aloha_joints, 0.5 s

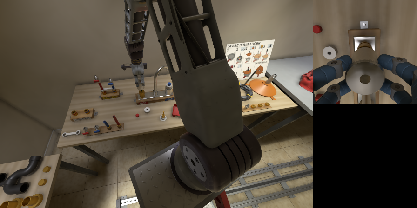R joints 1 41 105 0 33 17, 755 -14 187, 0 0 -100, 95 -30 0, 33, tips 19 -24 146, 18 25 146, -18 25 146, -18 -24 146. Torso joints 538. Base. Head -28 54. Camera 199 156 721, 53 -27 -81, -46 -89 0
[0.023, 0.723, 1.836, -0.007, 0.581, 0.291, 0.26, 0.019, -0.024, 0.146, 0.018, 0.025, 0.146, -0.018, 0.025, 0.146, -0.018, -0.024, 0.146, 0.538, 0.000, 0.000, 0.000, -0.481, 0.936]

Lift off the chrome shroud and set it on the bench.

[-0.106, 0.721, 1.790, -0.007, 0.632, 0.418, 0.14, 0.018, -0.011, 0.142, 0.018, 0.006, 0.140, -0.018, 0.005, 0.140, -0.018, -0.004, 0.139, 0.538, 0.000, 0.000, 0.000, -0.483, 0.936]
